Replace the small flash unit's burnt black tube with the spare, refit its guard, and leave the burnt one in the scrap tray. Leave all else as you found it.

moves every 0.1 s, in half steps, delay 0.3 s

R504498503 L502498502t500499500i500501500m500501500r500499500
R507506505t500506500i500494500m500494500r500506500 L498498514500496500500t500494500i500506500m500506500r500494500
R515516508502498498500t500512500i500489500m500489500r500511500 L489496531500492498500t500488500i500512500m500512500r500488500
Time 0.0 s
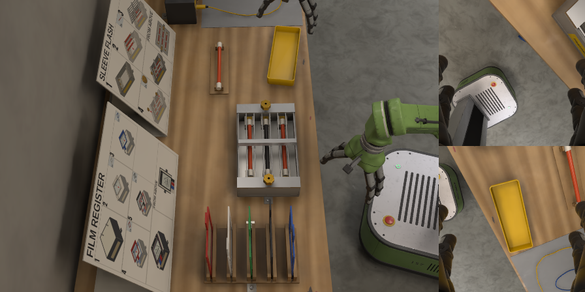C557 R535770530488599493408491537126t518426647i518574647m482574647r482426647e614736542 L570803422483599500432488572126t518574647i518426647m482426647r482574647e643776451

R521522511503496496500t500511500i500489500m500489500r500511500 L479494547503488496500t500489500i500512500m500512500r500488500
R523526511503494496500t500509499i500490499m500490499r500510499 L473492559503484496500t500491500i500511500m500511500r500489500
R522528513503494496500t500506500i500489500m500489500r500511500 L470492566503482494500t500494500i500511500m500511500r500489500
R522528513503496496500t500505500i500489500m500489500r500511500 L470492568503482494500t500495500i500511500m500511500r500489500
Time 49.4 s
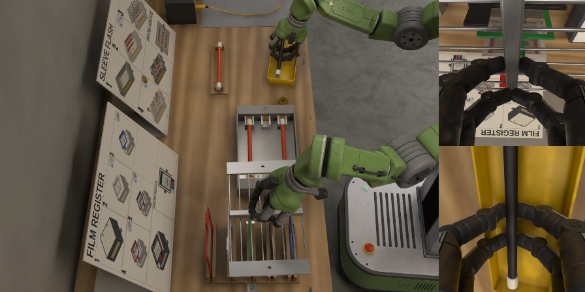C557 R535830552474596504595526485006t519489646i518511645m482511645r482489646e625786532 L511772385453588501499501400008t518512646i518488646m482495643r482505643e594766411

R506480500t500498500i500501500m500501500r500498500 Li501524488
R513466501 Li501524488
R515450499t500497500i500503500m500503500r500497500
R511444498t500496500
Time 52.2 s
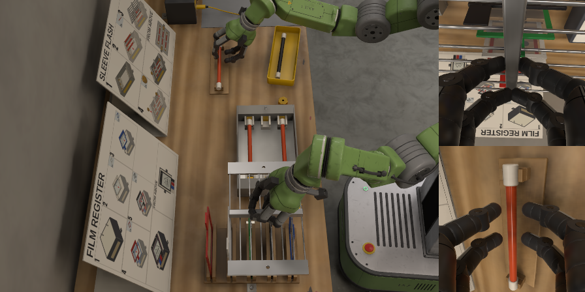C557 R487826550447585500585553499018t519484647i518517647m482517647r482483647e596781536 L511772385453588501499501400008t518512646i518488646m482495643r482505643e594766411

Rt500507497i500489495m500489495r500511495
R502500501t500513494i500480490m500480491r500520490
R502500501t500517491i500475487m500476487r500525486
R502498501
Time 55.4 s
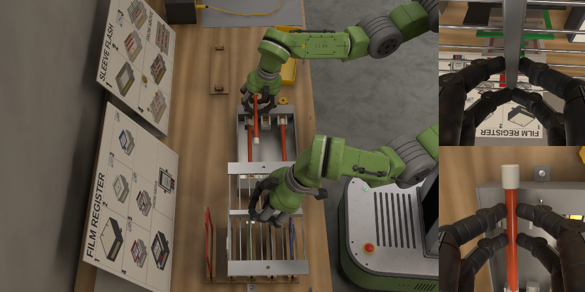C557 R514813482486599501599514499006t519489645i518511646m482511645r482489646e592767508 L511772384453588501499501400008t518512646i518488646m482495643r482505643e594766411

R511526483498500495500
R505526498
R503516503
hold
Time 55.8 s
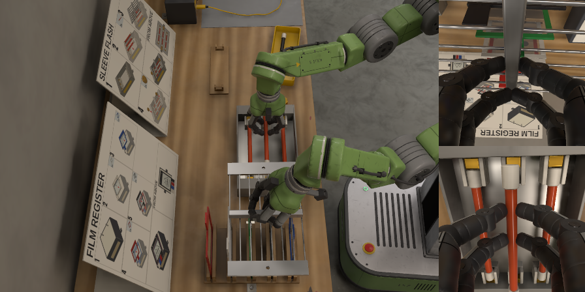C557 R519817469500600501600501499006t519489645i518511646m482511645r482489646e589764503 L511773384453588501499501400008t518512646i518488646m482495643r482505643e594766411

hold
hold
R502502501
R502506501
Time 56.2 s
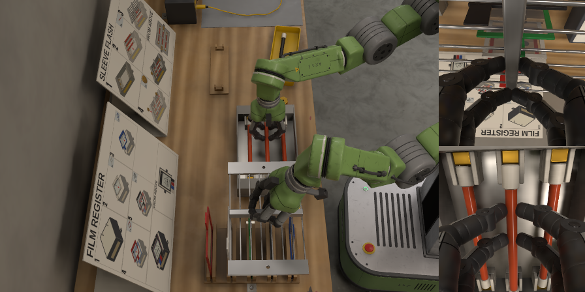C557 R519820469500600501600500499006t519489645i518511646m482511645r482489646e589765503 L511772385453588501499501400008t518512646i518488646m482495643r482505643e594766411

R504508501
R504510501
R504510501
R502508501
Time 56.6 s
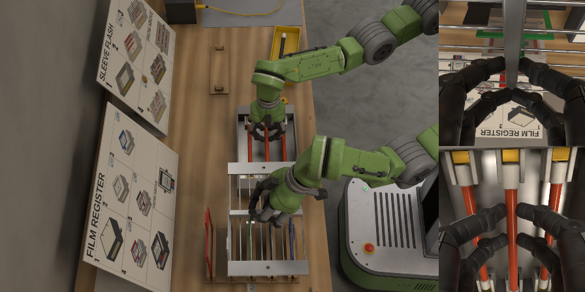C557 R519821469500600501600500499006t519489645i518511646m482511645r482489646e589766503 L511772384453588501499501400008t518512646i518488646m482495643r482505643e594766411

R501508503
R503508503
R503508503
hold
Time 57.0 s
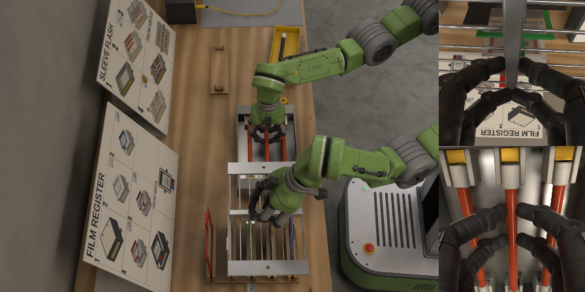C557 R519824469500600501600500499006t519489645i518511646m482511645r482489646e589767503 L511772384453588501499501400008t518512646i518488646m482495643r482505643e594766411

R504502501
hold
hold
Rt500513494i500481491m500481491r500519491
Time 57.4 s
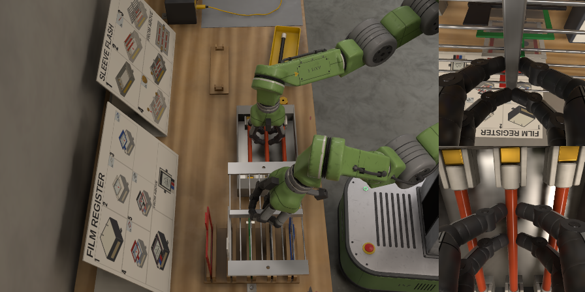C557 R519825469500600500600500499006t519489645i518511646m482511645r482489646e589767503 L511772384453588501499501400008t518512646i518488646m482495643r482505643e594766411

R503500503t500505498i500492497m500493497r500508497
R503498503t500499500i500501500m500501500r500499500
R503496503t500499500r500499500
R504482501t500498500i500501500m500501500r500499500
R503466503t500501500i500499500m500499500r500501500
R503450510t500498500i500502500m500502500r500498500
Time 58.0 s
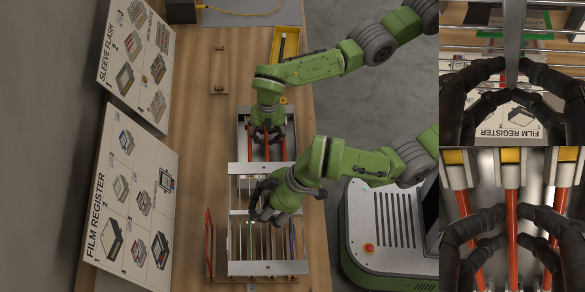C557 R519825469500600501600500499010t519487646i518513646m482513646r482487646e589767503 L511772384453588501499501400008t518512646i518488646m482495643r482505643e594766411

R504440517500504500500t500492500i500509500m500508500r500491500
R505438526500524500500t500489500i500512500m500511500r500488500
R509444533500550500500m500510500
R514466535501576498500t500495500
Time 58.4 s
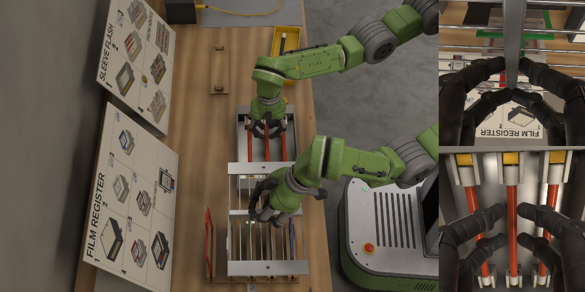C557 R520815471499600500600501498015t519485646i518515646m482515646r482485646e589764503 L511772384453588501499501400008t518512646i518488646m482495643r482505643e594766411

R515488534499594497500
R515498534498602499500
R517502534500602500500 L502496505
R516502532501602498500 L504496517
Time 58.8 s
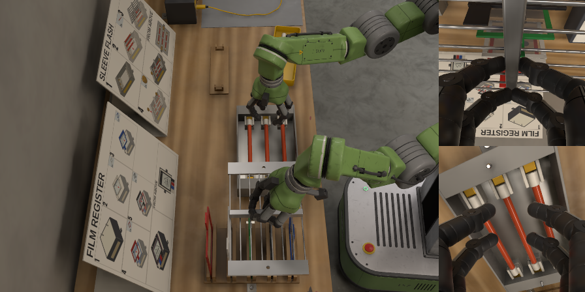C557 R522808477499600500585500447033t519476646i518525646m482524646r482476646e591764507 L511772384453588501499501400008t518512646i518488646m482495643r482505643e594766411

R517502530501602498500 L506496534
R518500532500602500500 L507498556
R517502534500600500500 L509498572
R515502534498600499500 L509498589
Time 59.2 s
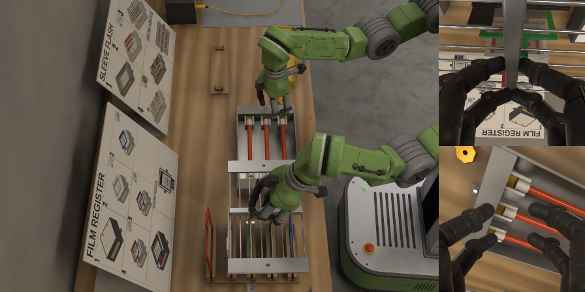C557 R525808484500600500523500403034t519475646i518525646m482525646r482475646e594770510 L511772388453588501499501400008t518512646i518488646m482495643r482505643e595766412

R516500532498600499500 L509500600
R516502532501602498500 L510498602
R516502532501602498500 L510498602
R516502536500600500500 L510500602
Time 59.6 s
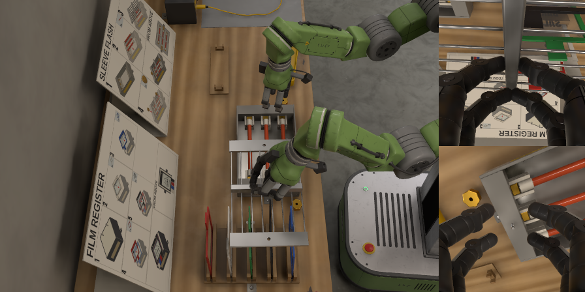C557 R528809491499600499448499415034t519475646i518525646m482525646r482475646e597774514 L512773406452588500499500400008t518512646i518488646m482495643r482505643e598769421

R518506543500596500500 L510502602
R519516552500578500500 L510514598
R519524558500554500500 L509532589
R515522551500530500500 L508558569
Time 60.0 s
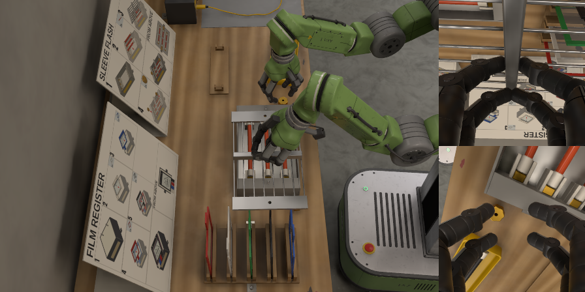C557 R531810499500600500403500474034t519475646i518525646m482525646r482475646e601775517 L514774429453588500500500400008t518512646i518488646m482495643r482505643e600771430

R511516534 L509578544500500500500
R506508517 L507590520
L506592507
L506582500
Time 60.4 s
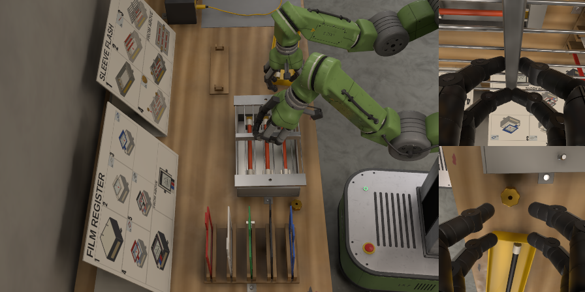C557 R534815509500600499400500501034t519475646i518525646m482525646r482475646e605780522 L515786444453588500500500400008t518512646i518488646m482495643r482505643e604779435

L506568500
L504548501
L504530501
hold
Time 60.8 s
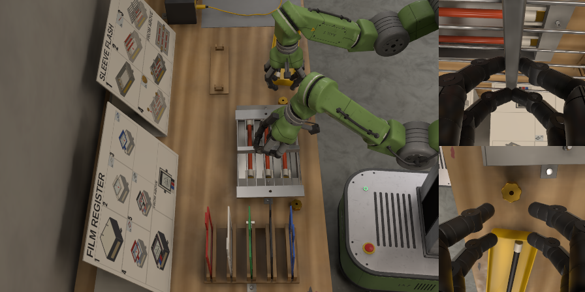C557 R534815510500600500400500500034t519475646i518525646m482525646r482475646e605780522 L516805445453588500500500400008t518512646i518488647m482495643r482505643e611789434

L504500500
hold
hold
hold
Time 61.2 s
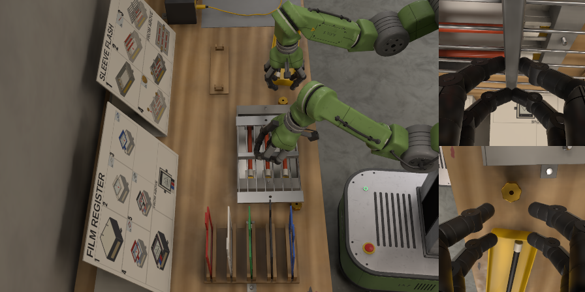C557 R534815510500600500400500500034t519475646i518525646m482525646r482475646e605780522 L516809445453588500500500400008t518512646i518488647m482495643r482505643e613790434

hold
R503514499
R503530499e502514501
R503540497e506514500
R503542499e510514502
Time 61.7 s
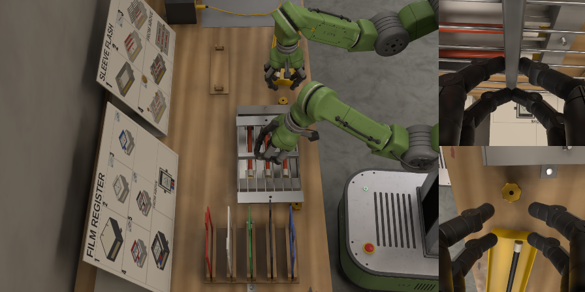C557 R534816510500600500400500500034t519475646i518525646m482525646r482475646e605781522 L516809445453588500500500400008t518512646i518488647m482495643r482505643e613790434

R503542499e506518502 Le496498500
R503536499t500501500i500498500m500498500r500502500
R502530501t500507500i500492500m500493500r500508500
R502524501t499500500i500499500m500499500r500502500
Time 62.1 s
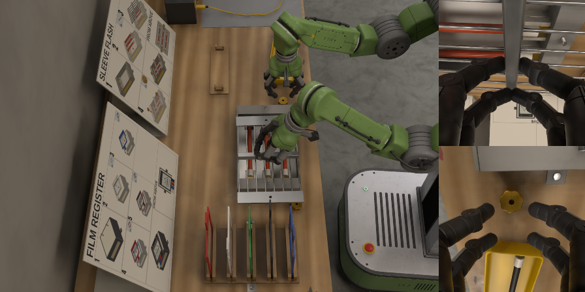C557 R534826509500600500400500500034t519475646i518525646m482525646r482475646e607784522 L516809445453588500500500400008t518512646i518488647m482495643r482505643e613790434

Rt500505499i500492498m500493498r500508498
R502502501t500499500i500497500m500498500r500503500
Rt500499501i500496501m500497501r500504501
Rt500498501i500502501m500498502r500502501
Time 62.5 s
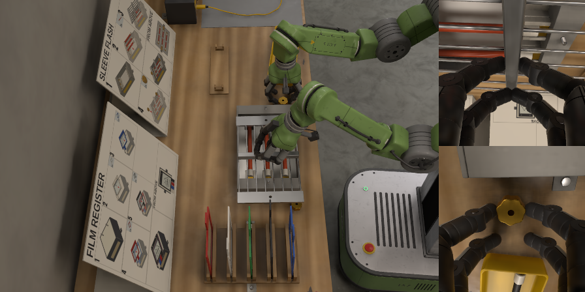C557 R534831509500600500400500500027t518478646i518521646m482521646r482480646e607787522 L516809445453588500500500400008t518512646i518488647m482495643r482505643e613790434

Rm500497501
R504498501t500504499i500494498m500496498r500505498 Li499524488
R504488501t500510497i500485495m500489495r500512495 Li499524488
R502476501t500515495i500478491m500483492r500518492 Li499524488
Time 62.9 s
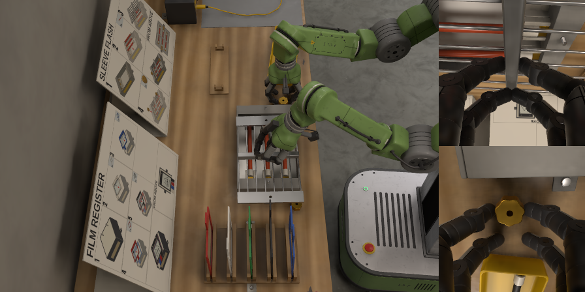C557 R533831509500600500400500500028t518477647i518520647m482517647r482484647e608787522 L516809445453588500500500400008t518512646i518488647m482495643r482505643e613790434

R503460499r500515493 Li499524488
R503446499t500515495i500480492m500490496r500510496 Li499524488
R496430494e482452495 Li499524488e497500501
R487420489 Li499524488
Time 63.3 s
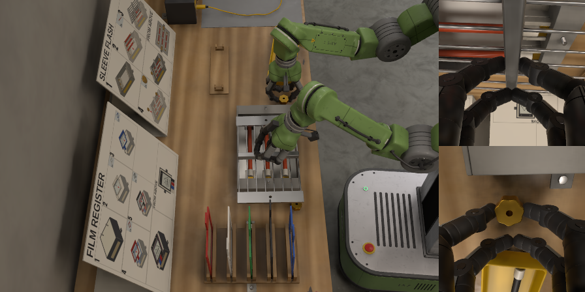C557 R534826509500600500400500500022t518479646i518517646m482507642r482495642e607785522 L516809445453588500500500400008t518512646i518488647m482495643r482505643e613790434

R473426475 Li499524488
R459438461 Li499524488
R454446457 Li499524488
R457458460 Li499524488
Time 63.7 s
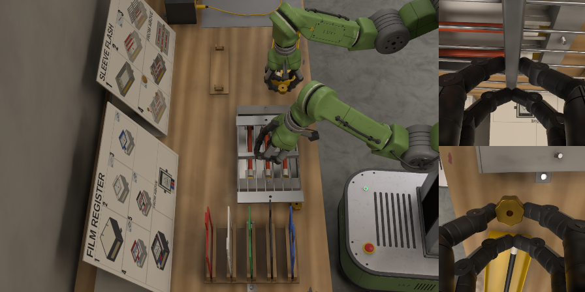C557 R530811506500600500400500500022t518480646i518517646m482507642r482495642e602774520 L516809445453588500500500400008t518512646i518488647m482495643r482505643e613790434

R470470472 Li499524488
R483478483 Li499524488
R495488492 L504496501i499524488
Li498524488
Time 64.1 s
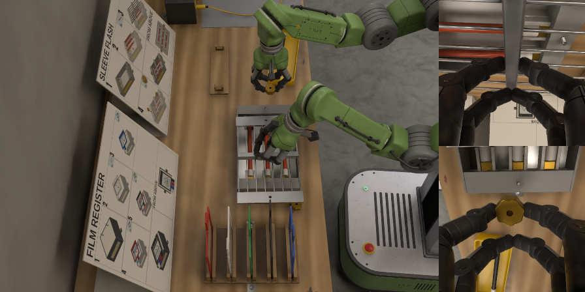C557 R521802498500600500400500500022t518480646i518517646m482507642r482495642e591765516 L516809445453588500500500400008t518512646i518488647m482495643r482505643e613790434

Li498524488
Li498524488
L503498503i498524488e491510501
L502498511i498524488e490512503
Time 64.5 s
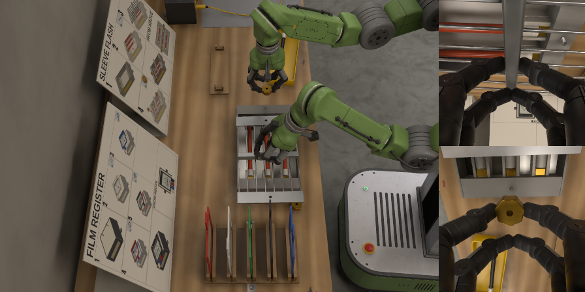C557 R520800497500600500400500500022t518480646i518517646m482507642r482495642e590765515 L516809445453588500500500400008t518512646i518488647m482495643r482505643e613790434

L502500524503502499500i498524488e492504503
L503502537504502500500i498524488e493498506
L506506547504502500500i498524488e496500509
L505504549504502500500i498524488e496500509
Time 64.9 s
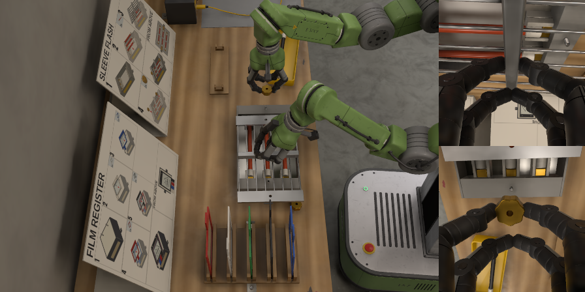C557 R520800497500600500400500500022t518480646i518517646m482507642r482495642e590765515 L516809447453588501499501400008t518512646i518488647m482495643r482505643e612792434

L503504544504502500500i498524488
L502502535504502500500i498524488
L503500525i498524488
L504498512i498524488
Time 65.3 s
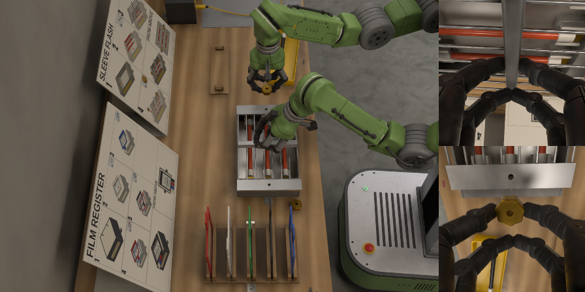C557 R520800497500600500400500500022t518480646i518517646m482507642r482495642e590765515 L516811458453588505498504400008t518512646i518488647m482495643r482505643e611792436

Li498524488
L502496501502500501500i498524488
Li498524488
Li498524488
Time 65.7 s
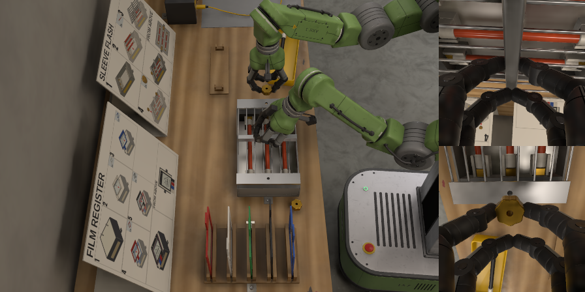C557 R520800497500600500400500500022t518480646i518517646m482507642r482495642e590765515 L516812461453588506497505400008t518512646i518488647m482495643r482505643e611792437

L504498500i498524488
L505502498i498524488
L503506497500498500500i498524488
L503506499i498524488
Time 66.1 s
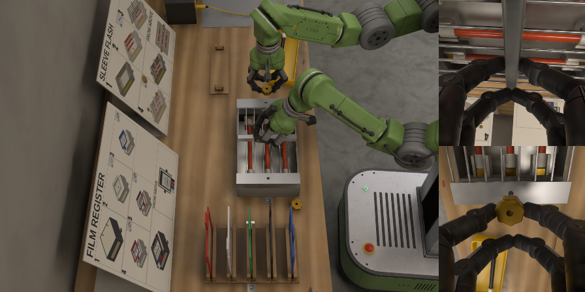C557 R520800497500600500400500500022t518480646i518517646m482507642r482495642e590765515 L516812461453588507497506400008t518512646i518488647m482495643r482505643e611792437

L503506499i498524488
L503506499i498524488
L502506501i498524488
L504506501i498524488
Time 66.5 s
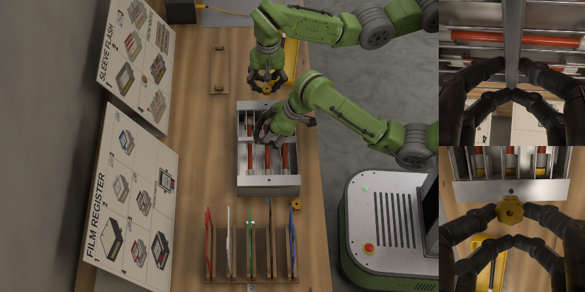C557 R520800497500600500400500500022t518480646i518517646m482507642r482495642e590765515 L516814460453588506498506400008t518512646i518488647m482495643r482505643e612793436

L504506501i498524488
L502504501i498524488
L502504501i498524488
L503504499i498525488
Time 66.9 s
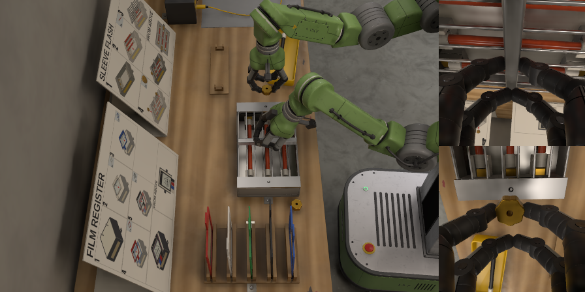C557 R520800497500600500400500500022t518480646i518517646m482507642r482495642e590765515 L516816460453588506498506400008t518512646i518488647m482495643r482505643e613793436

Li498525488
Li498524488
Lt501482491i498525487
Lt501483492i498524488m500517491r500483491
Lt500492496i499512495m500508496r500492496
